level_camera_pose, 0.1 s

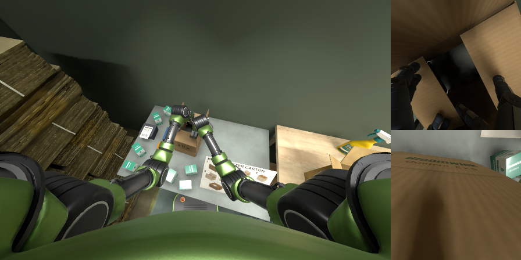R -16 811 441, -24 97 -6, -13 -10 -99, 31, tips 0 -24 145, 12 23 146, -12 23 146. L -67 808 513, -16 98 7, 80 9 60, 126, tips 0 77 144, 12 -71 147, -12 -71 147. Base. Head 0 60. Camera 1041, 0 87 50, 100 0 0
R496703360476597494487490401031t500500500i500500500m500500500 L483702378484598507580509560126t500500500i500500500m500500500 B500500500 E500500

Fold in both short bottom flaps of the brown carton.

R496703361476597494487490401029t500501500i500498501 L482703377486598511581505559126t500501500i500498500m500498500
